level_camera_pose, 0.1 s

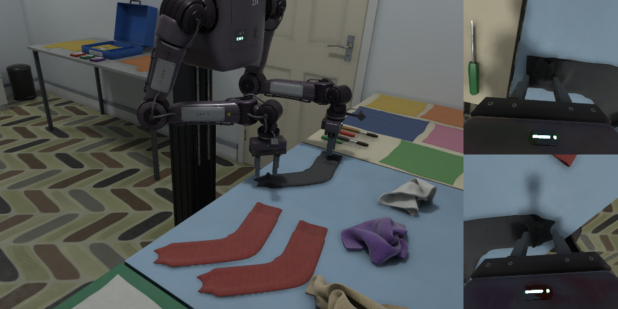R 125 603 1086, 0 100 0, -98 0 -20, 48. L 385 605 1280, 0 100 0, -41 0 -91, 48. Base. Camera 1425, 1 45 90, 100 -2 0
R531651521500600500402500480048 L596651570500600500459500409048 B500500500

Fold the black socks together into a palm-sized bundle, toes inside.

R532652522501600500402501480048
